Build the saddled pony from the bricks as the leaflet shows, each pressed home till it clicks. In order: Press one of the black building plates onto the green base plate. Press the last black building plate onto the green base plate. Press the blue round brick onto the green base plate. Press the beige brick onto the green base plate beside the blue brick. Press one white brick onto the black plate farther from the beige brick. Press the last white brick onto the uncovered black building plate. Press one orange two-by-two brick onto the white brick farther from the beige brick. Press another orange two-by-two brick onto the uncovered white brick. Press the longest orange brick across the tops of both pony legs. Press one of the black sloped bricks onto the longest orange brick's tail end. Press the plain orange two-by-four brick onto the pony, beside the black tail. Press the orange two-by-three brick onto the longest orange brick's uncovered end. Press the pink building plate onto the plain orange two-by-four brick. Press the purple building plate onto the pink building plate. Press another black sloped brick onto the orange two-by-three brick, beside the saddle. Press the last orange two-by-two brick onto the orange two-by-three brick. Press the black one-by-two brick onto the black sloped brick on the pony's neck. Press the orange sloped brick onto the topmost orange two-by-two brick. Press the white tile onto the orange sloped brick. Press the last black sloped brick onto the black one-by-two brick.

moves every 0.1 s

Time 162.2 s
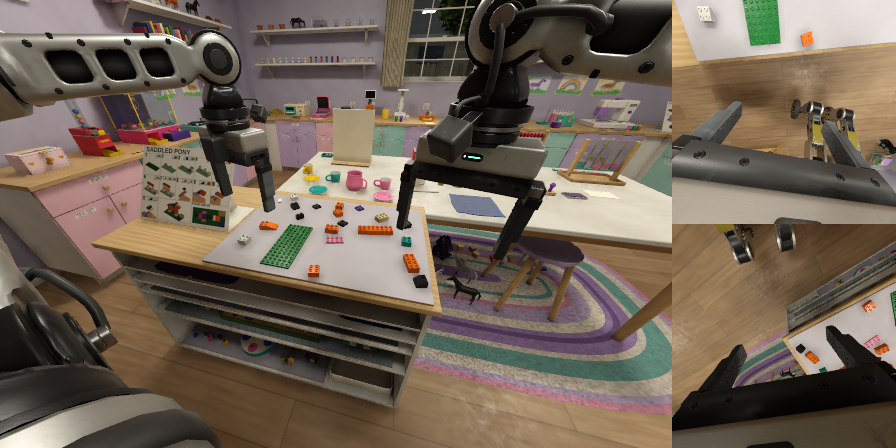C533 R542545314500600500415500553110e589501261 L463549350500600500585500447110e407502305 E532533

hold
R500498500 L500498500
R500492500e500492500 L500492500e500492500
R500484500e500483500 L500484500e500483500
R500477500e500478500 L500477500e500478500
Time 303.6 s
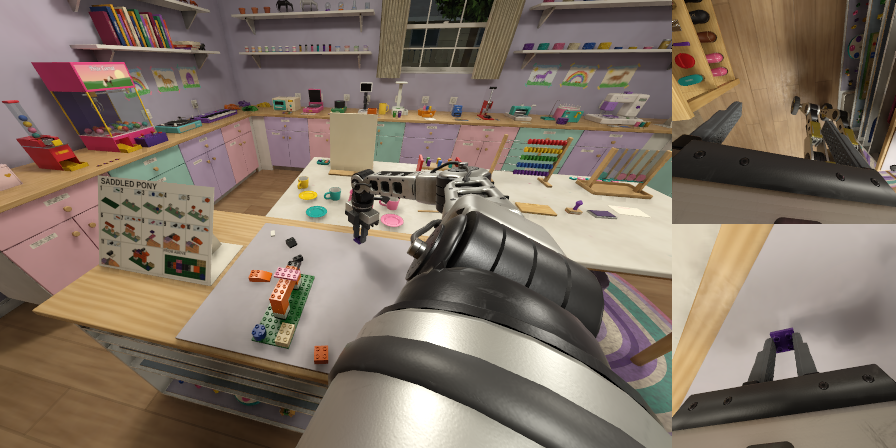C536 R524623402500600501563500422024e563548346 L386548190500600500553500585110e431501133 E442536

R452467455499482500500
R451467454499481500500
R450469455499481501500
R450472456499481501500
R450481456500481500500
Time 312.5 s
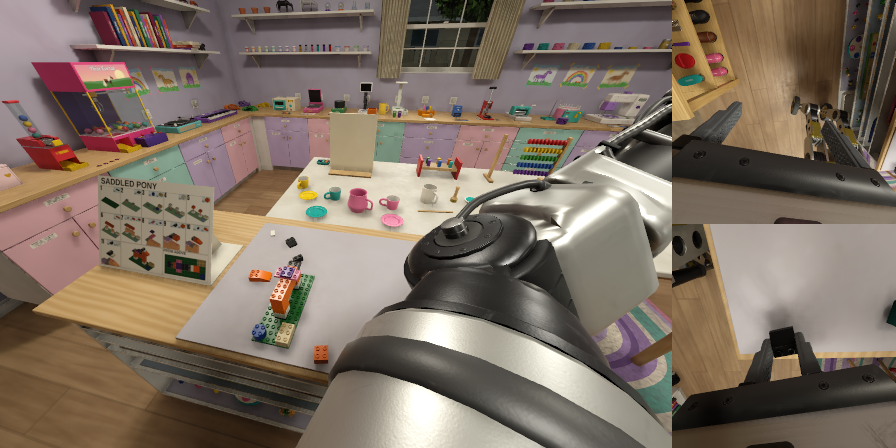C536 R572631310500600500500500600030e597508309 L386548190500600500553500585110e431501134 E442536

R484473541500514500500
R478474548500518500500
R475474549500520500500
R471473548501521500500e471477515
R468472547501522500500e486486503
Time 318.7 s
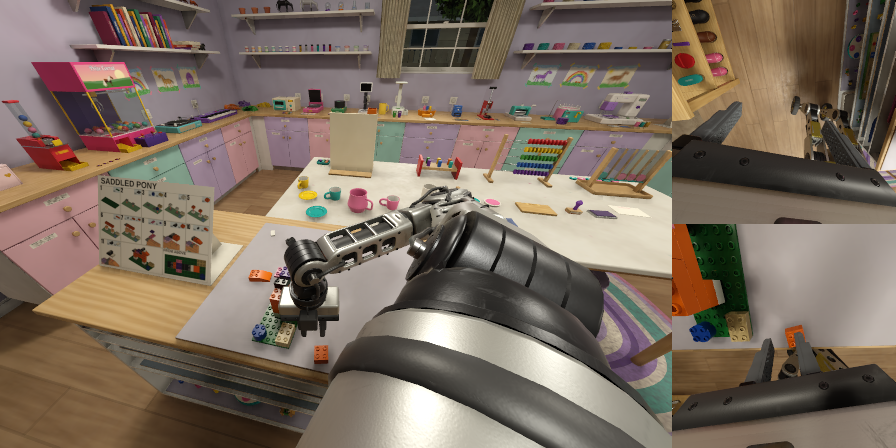C536 R493621320500600500600500500029e560558345 L386548190500600500553500585110e431501134 E442536

R515526481500496500500
R507514491
hold
hold
hold
hold
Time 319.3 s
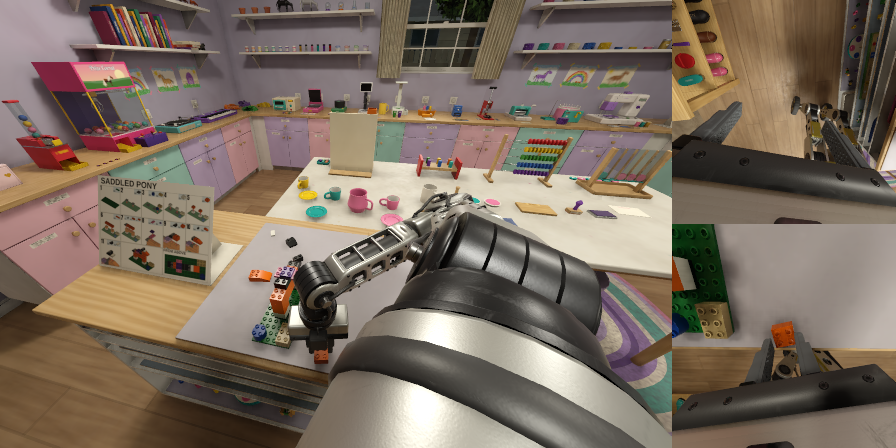C536 R497628314500600500600500503029e562560343 L386548190500600500553500585110e431501134 E442536

R500505500
R500510500
R500510500
R500507500
hold
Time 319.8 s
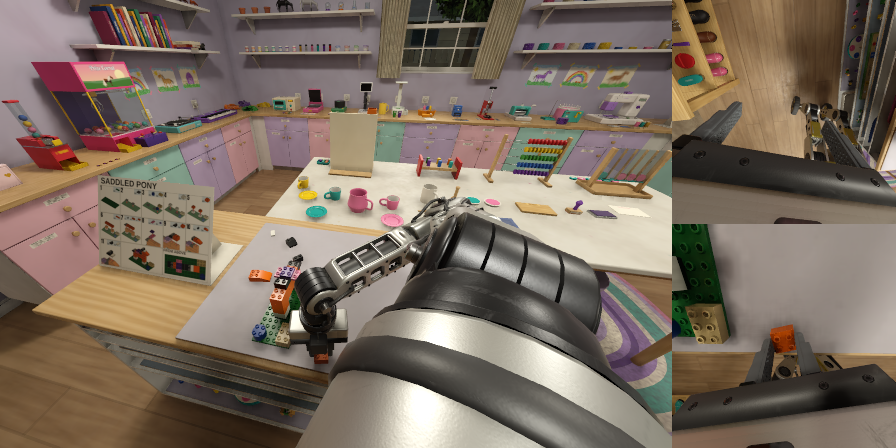C536 R497632314500600500600500503029e561562342 L386548190500600500553500585110e431501134 E442536

hold
R500501500500500500471
hold
hold
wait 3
R499490502
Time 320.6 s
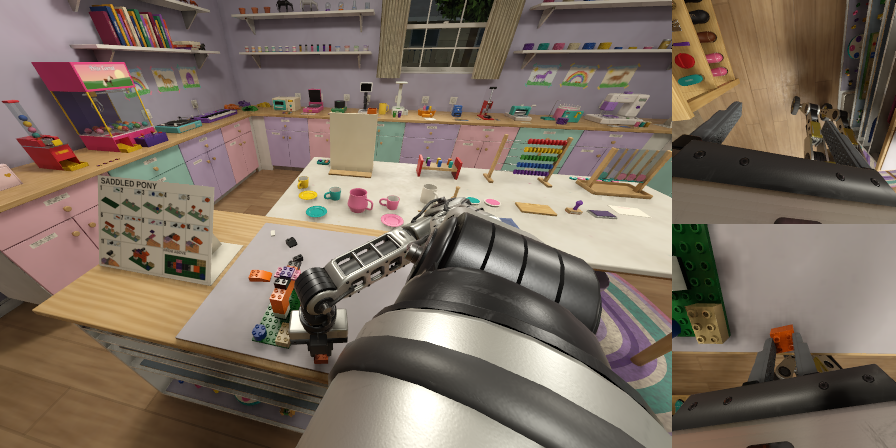C536 R497632314500600500600500503024e561562342 L386548190500600500553500585110e431501134 E442536

R497478504
R490463510500502500500
R482452517500505500500
R474447525500507500500
R468450531500508500500
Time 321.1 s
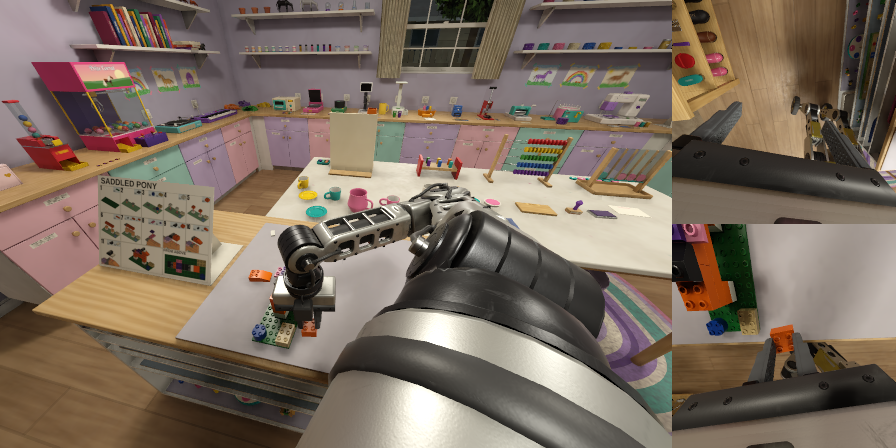C536 R489611322500600500600500497024e557558346 L386548190500600500553500585110e431501134 E442536

R464462533500509500500
R464476533500509500500e466505507
R469491529500508500500e472499506
R476503524500507500500
R484508515500504500500
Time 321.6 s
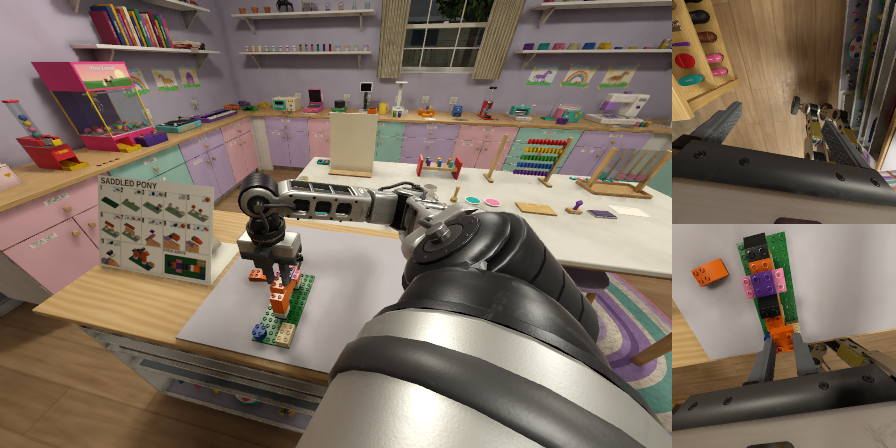C536 R472600338500600499598500481024e542560349 L386548190500600500553500585110e431501134 E442536

R491508508501502500500
hold
hold
hold
R500501500
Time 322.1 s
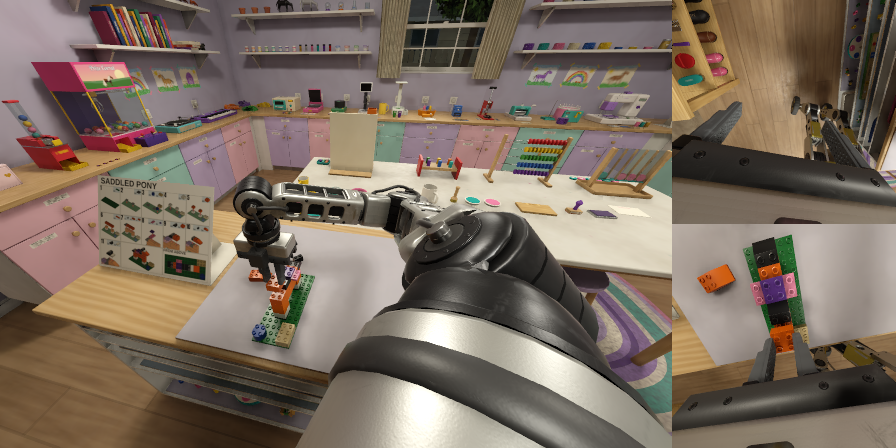C536 R470602340500600500598500479024e540561349 L386548190500600500553500585110e431501134 E442536

hold
hold
hold
R500504499
R500509499
R500513499
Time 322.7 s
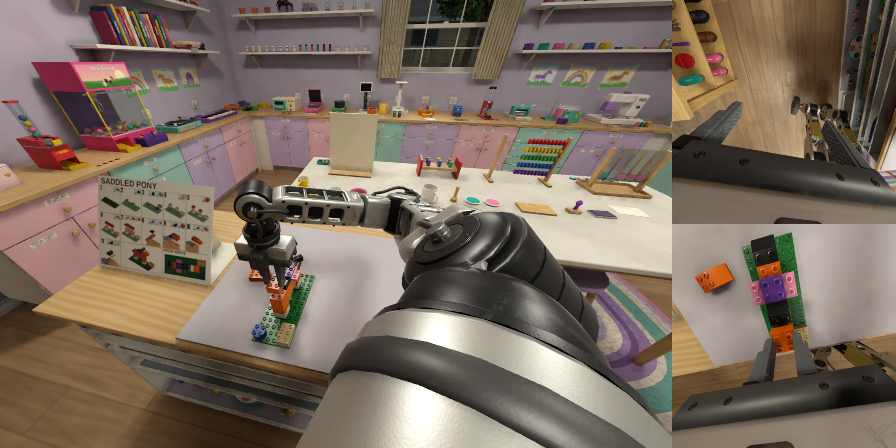C536 R470604340500600500598500479024e540562348 L387548190500600500553500585110e431501134 E442536

R500515500
R500511500
R500505500
R500502500
R501502501
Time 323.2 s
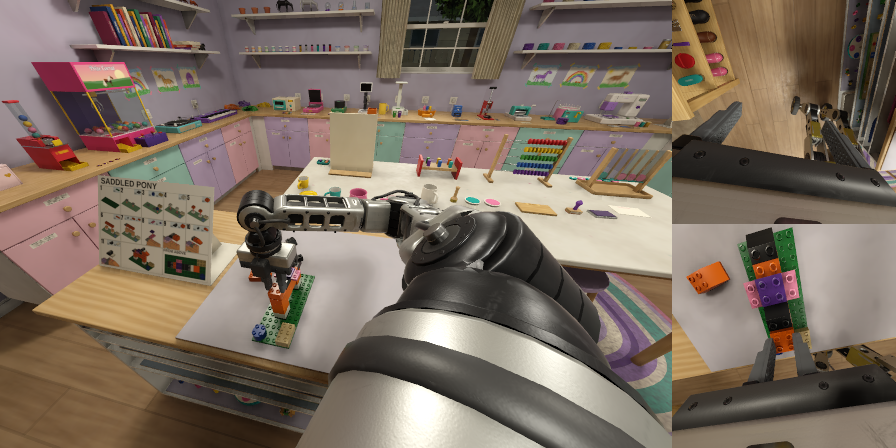C536 R470609340500600501598500479024e541563348 L386548190500600500553500585110e431501134 E442536

R501502502
R500502502
R499502502500500500500
R499501500
R499506500
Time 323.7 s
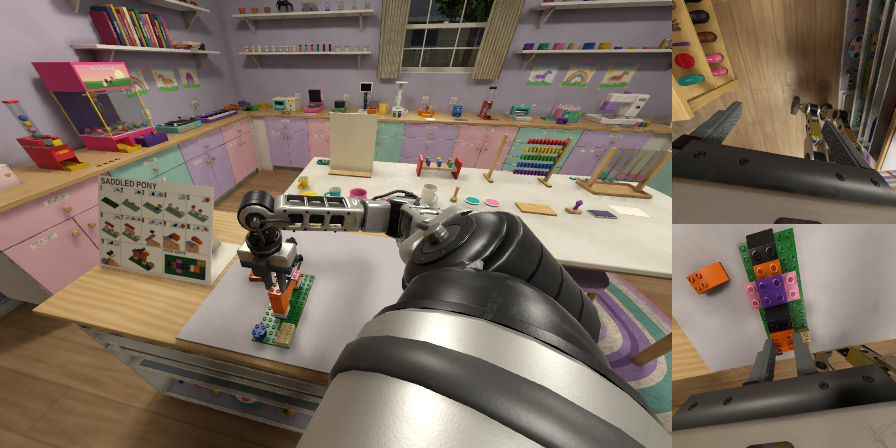C536 R470609340500600500598500479024e541563348 L386548190500600500553500585110e431501134 E442536

R500511500
R500511500
hold
hold
R500504500
R500501500499500500512
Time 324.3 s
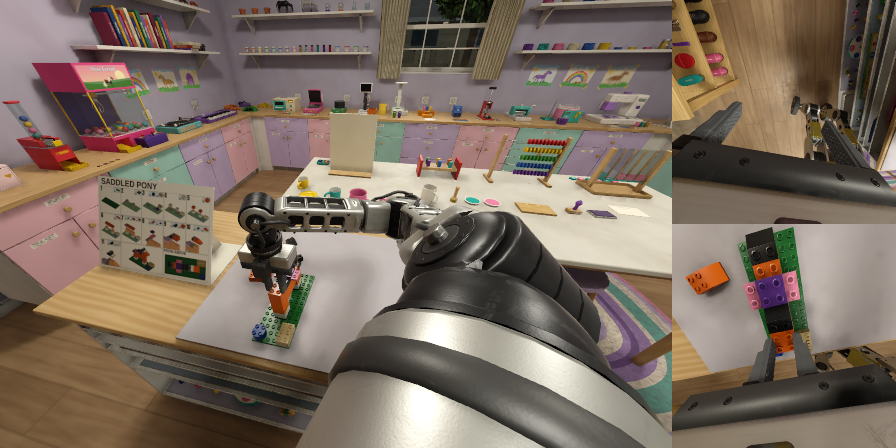C536 R470610340500600500598500479024e541564348 L386548190500600500553500585110e431501134 E442536

R500500500
R500500500500500500500
hold
R500499500
R500497500
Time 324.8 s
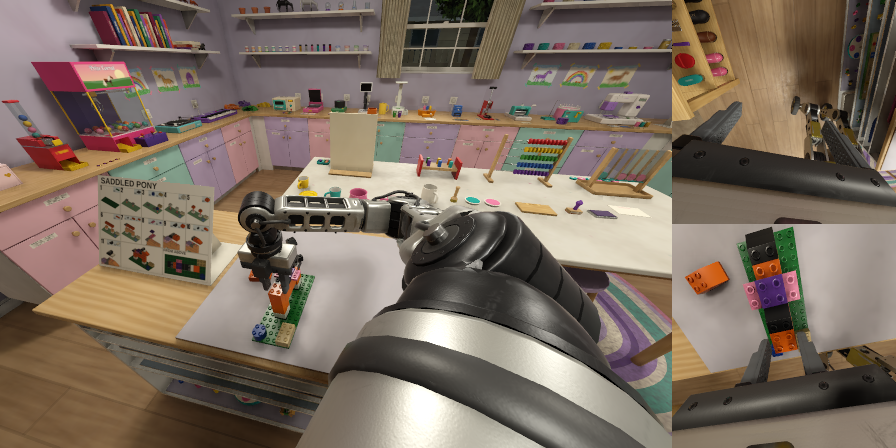C536 R470610340500600500598500479036e541564348 L386548190500600500553500585110e431501134 E442536

R500493500
R500489501500499500500
R500487503500496500500
R500489509500488500500
R501494516500478500500
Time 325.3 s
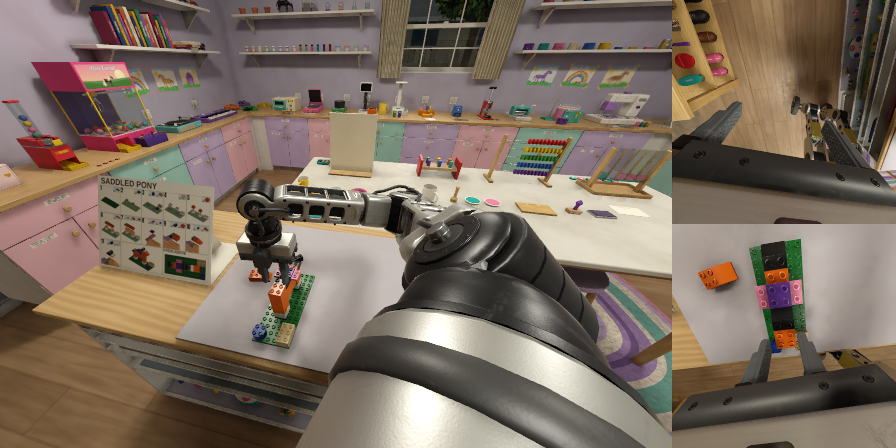C536 R470604343500600500600500493036e541561349 L386548190500600500553500585110e431501134 E442536

R502498524500468500500
R502499529500460500500
R501500531500457500500
R502500531500457500476
R502500531500457500500
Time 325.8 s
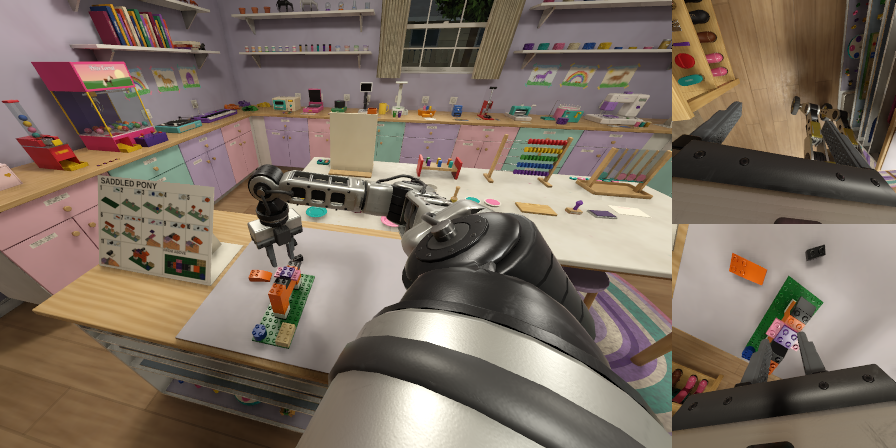C536 R471604359500600500577500564036e542557350 L387548190500600500553500585110e431501134 E442536

R502500531500457501500
R502500531500457501500
R502501531501457500500
R501501531501457500500
R501505531501457500500
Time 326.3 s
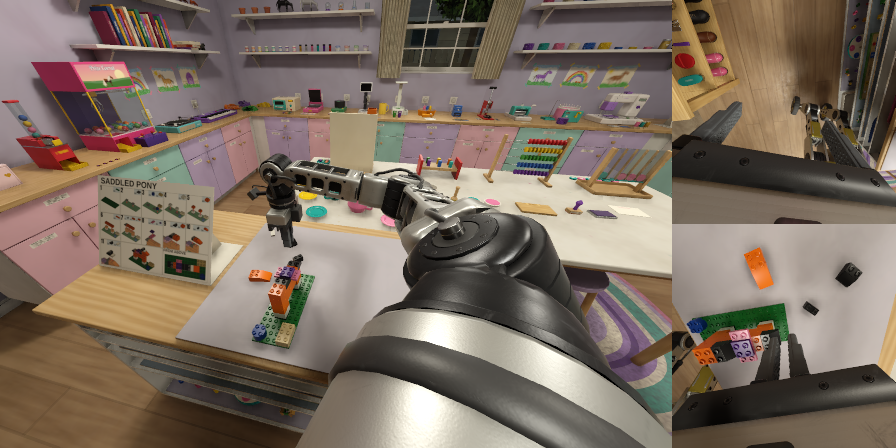C536 R472604377500600500506500600012e540554351 L387548190500600500553500585110e431501134 E442536

R502518531500456500500
R502532530500458500500
R501541525500464500500
R501543520501472500500
R501537512501483501500
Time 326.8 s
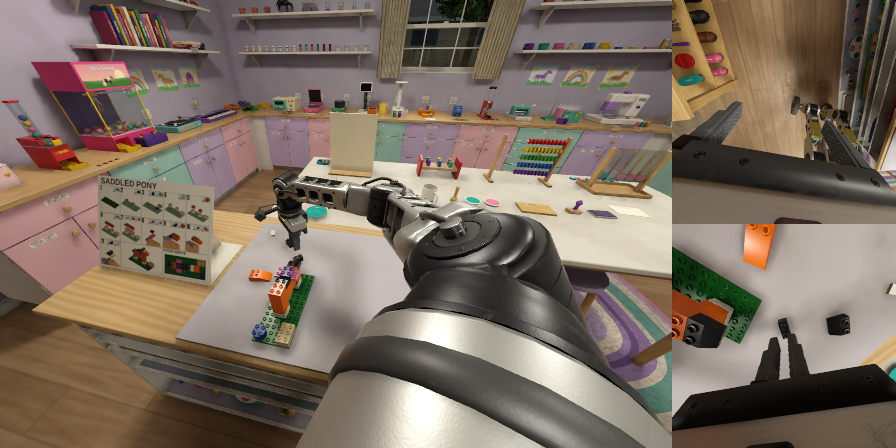C536 R473623390500600500444501583012e532558350 L387548190500600500553500585110e431501133 E442536

R501528504501493500500
R500515500501498500500
hold
hold
hold
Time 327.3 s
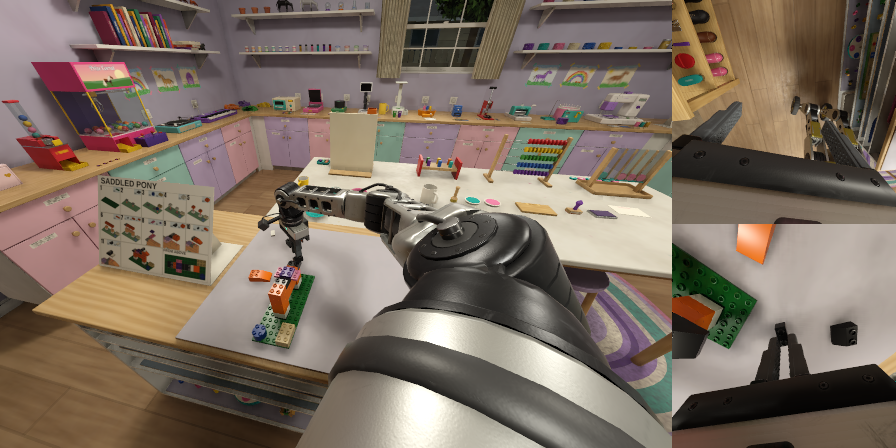C536 R473629391500600500441500581012e531561350 L386548190500600500553500585110e431501134 E442536

R500505499500502500500
R501509498499504500500
R501509498
R500507499
hold
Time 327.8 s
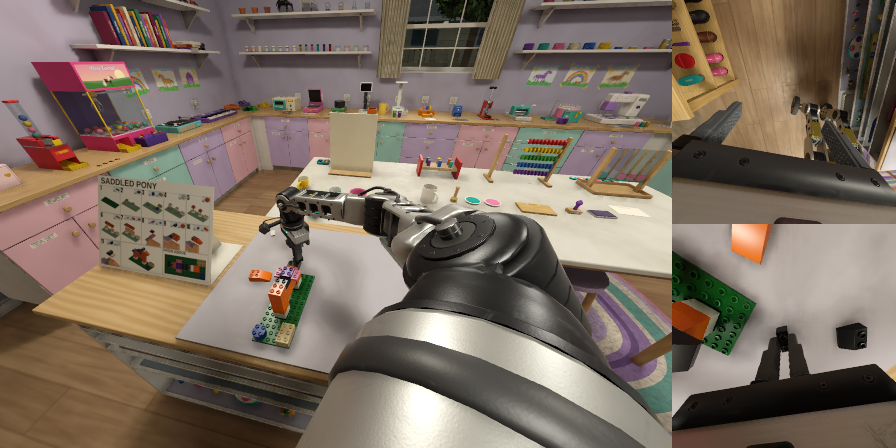C536 R473632390500600500444500583012e530562349 L386548190500600500553500585110e431501134 E442536

hold
R500501500500500500488
hold
hold
hold
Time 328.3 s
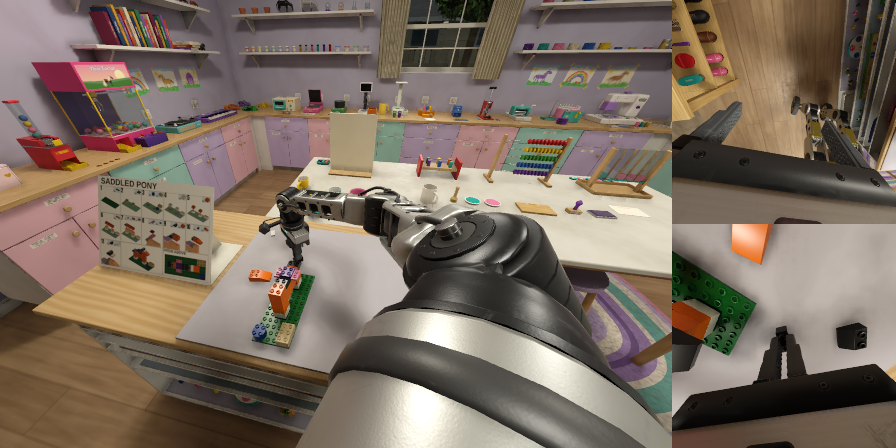C536 R473632390500600500444500583008e530562349 L386548190500600500553500585110e431501134 E442536

hold
hold
R500491501
R500478500
R499462495500503500500
R499451487500507500500
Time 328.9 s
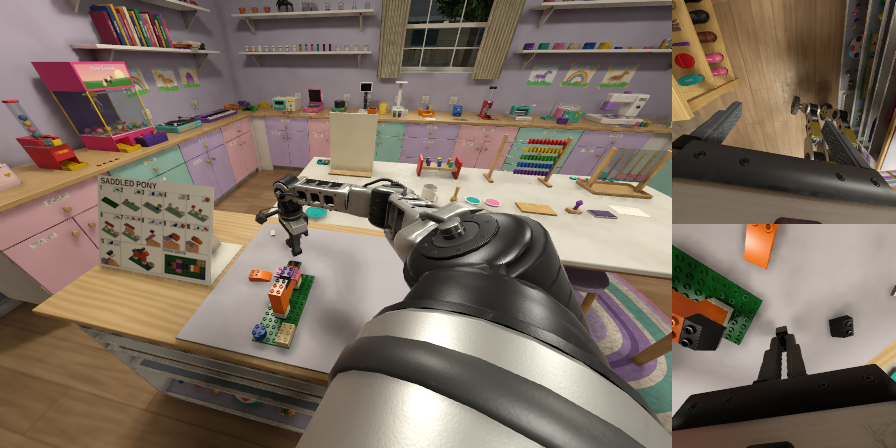C536 R473620388500600500447500585008e533559350 L387548190500600500553500585110e431501133 E442536

R499446472500515500500
R498449457500523500500
R498461445499528500500
R498475439499531500500
R498490440499532499500
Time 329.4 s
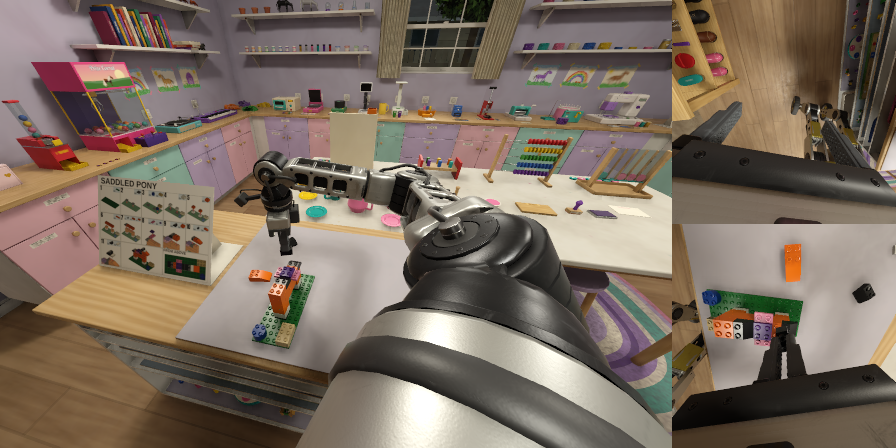C536 R472599362500600501492499600008e543552352 L386548190500600500553500585110e431501134 E442536

R497501445499529500500
R497507459499521500500
R498507475499513500500
R499505488499507500500
hold
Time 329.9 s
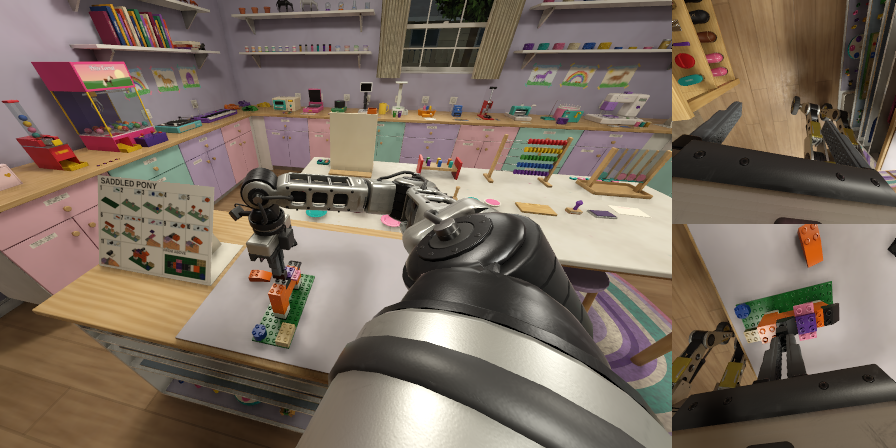C536 R471601346500600500521500598008e543555351 L386548190500600500553500585110e431501134 E442536

hold
hold
hold
R500505499
R500510499
R500509499
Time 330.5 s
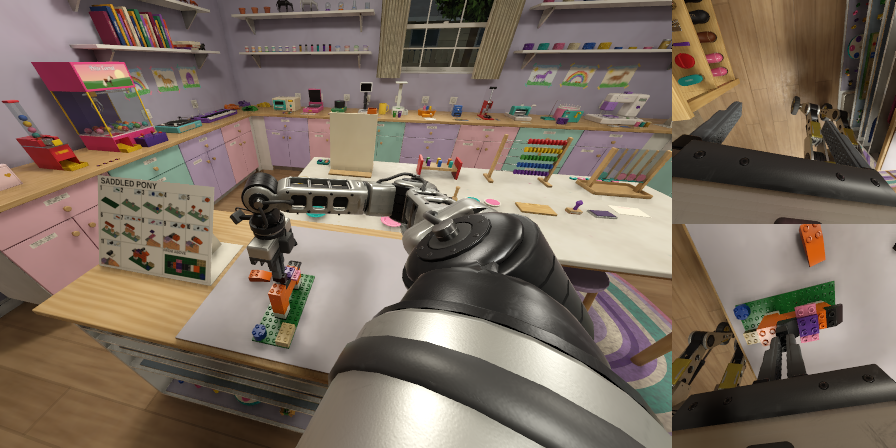C536 R471604346500600500521500598008e543555351 L386548190500600500553500585110e431501134 E442536

R500505500
R500502501
hold
R499502501
R498502501
R499502500
